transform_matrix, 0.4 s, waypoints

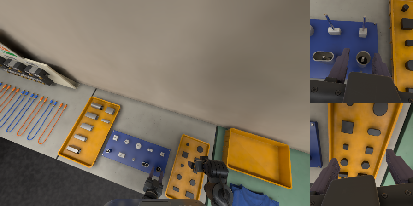R 139 -249 173, 0 0 -100, 0 -100 0, 94. L 90 -13 106, 68 -24 -69, -41 -91 -9, 47. Base. Head 0 69. Camera 216 0 940, 36 0 -93, 0 -100 0
right matrix: 1.000 0.000 0.000 0.139 0.000 -1.000 0.002 -0.249 0.000 -0.002 -1.000 0.173; gripper: 0.094
left matrix: 0.607 -0.409 0.681 0.090 -0.341 -0.909 -0.241 -0.013 0.717 -0.086 -0.691 0.106; gripper: 0.047
base: 0.000 0.000 0.000
head: -0.001 1.201

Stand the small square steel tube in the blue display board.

right matrix: 1.000 0.000 0.000 0.140 0.000 -1.000 0.001 -0.249 0.000 -0.001 -1.000 0.173
left matrix: 0.592 -0.576 0.564 0.127 -0.591 -0.786 -0.181 0.030 0.548 -0.226 -0.805 0.145; gripper: 0.066
base: 0.000 0.000 -0.001
